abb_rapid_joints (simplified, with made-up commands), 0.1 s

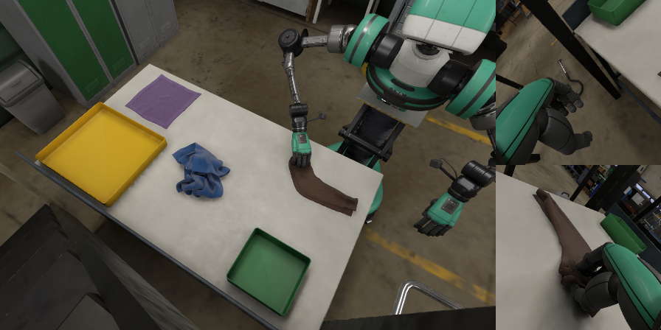R joints 31 70 -48 121 61 -28 0, 455 -160 14, 19 18 -97, 68 69 26, 7, tips 16 40 122, 21 61 124, 4 63 124, -12 61 122, -28 63 109. L joints 25 54 -4 125 48 -90 30, 480 295 150, -2 -1 -100, -100 0 2, 41, tips 15 -19 124, 21 -75 125, 4 -74 125, -13 -75 122, -28 -77 109. Torso joints 230. Base. Camera 1090 26 1044, -40 -30 -86, -62 79 1
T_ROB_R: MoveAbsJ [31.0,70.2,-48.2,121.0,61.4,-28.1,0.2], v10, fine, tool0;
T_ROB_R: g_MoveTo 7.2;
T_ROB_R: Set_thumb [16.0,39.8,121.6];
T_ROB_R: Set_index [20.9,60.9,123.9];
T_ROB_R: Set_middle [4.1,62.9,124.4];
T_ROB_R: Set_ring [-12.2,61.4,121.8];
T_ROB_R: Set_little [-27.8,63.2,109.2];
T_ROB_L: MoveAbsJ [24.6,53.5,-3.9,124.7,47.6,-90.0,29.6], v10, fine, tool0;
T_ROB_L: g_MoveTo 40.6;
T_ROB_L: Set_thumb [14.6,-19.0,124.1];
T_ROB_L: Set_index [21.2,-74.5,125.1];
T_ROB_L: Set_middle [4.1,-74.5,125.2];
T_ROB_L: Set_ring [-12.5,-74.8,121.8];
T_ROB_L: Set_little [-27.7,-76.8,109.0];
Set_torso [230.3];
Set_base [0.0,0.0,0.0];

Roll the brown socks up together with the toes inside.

T_ROB_R: MoveAbsJ [31.3,69.2,-48.3,120.5,61.0,-28.8,0.2], v40, fine, tool0;
T_ROB_R: g_MoveTo 0.0;
T_ROB_R: Set_thumb [16.0,45.7,119.6];
T_ROB_R: Set_index [20.9,55.9,122.9];
T_ROB_R: Set_middle [4.1,59.9,123.4];
T_ROB_R: Set_ring [-12.2,58.4,121.8];
T_ROB_R: Set_little [-27.8,61.2,109.2];
T_ROB_L: MoveAbsJ [24.7,53.5,-4.0,124.6,47.6,-90.0,29.5], v10, fine, tool0;
T_ROB_L: g_MoveTo 40.2;
T_ROB_L: Set_thumb [14.8,-19.2,124.2];
T_ROB_L: Set_index [21.2,-74.3,125.1];
T_ROB_L: Set_middle [4.1,-74.7,125.2];
T_ROB_L: Set_ring [-12.5,-75.1,121.8];
T_ROB_L: Set_little [-27.6,-76.9,108.9];
Set_base [-0.1,-0.2,0.0];
